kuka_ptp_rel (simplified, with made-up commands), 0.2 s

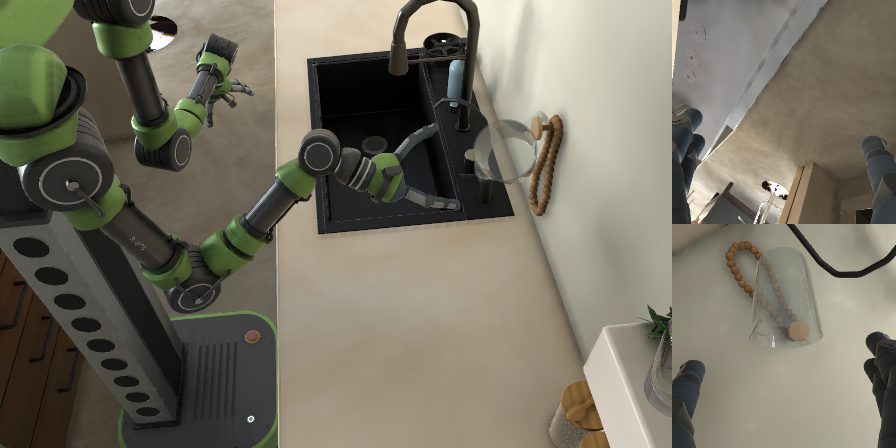R joints -24 8 119 140 77 141, 656 -55 1125, 93 31 -19, -18 86 48, 126, tips 0 -76 145, 12 74 147, -12 75 146. L joints 70 -9 109 -24 -107 -37, 168 581 809, 14 41 -90, -81 -48 -34, 126, tips 0 75 145, 12 -74 147, -12 -74 147. Torso joints 647. Camera 461 -887 1979, -1 64 -77, 100 -7 -7

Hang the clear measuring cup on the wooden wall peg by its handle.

R: PTP_REL {A1 0.04, A2 -0.14, A3 0.24, A4 0.04, A5 0.05, A6 -0.08}
R: GRIP(125.8)
